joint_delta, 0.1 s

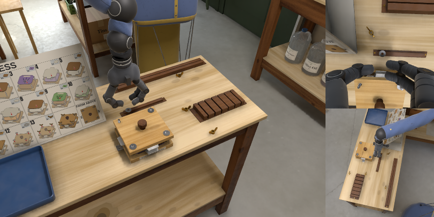R joints 118 37 -124 95 -71 20 40, 828 -289 934, 0 -1 -100, -25 97 -1, 26, tips 0 -25 159, 15 24 160, -15 23 160. Torso joints 603. Base. Camera 1571 -301 1626, -70 14 -70, 20 98 0

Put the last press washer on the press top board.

R483516503532511479518501t500500500i500500500m500500500 B500500500
